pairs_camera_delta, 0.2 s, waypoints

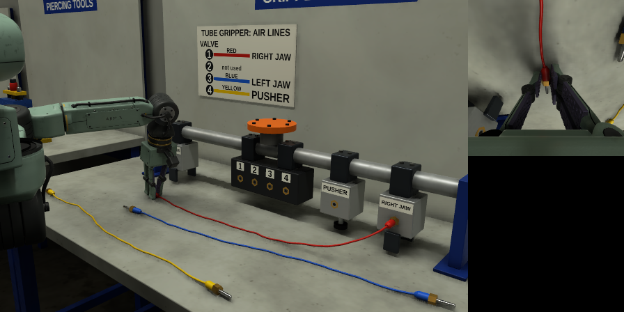R -223 96 1274, -16 88 44, -77 16 -62, 16. Base. Camera 1263, 0 -97 -26

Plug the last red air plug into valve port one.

position x=+0 y=+1 z=+0 rotation rx=+0.1 ry=+0.0 rz=-0.1 grip=-16 | base forward=+0 left=+0 turn_left=+0.0
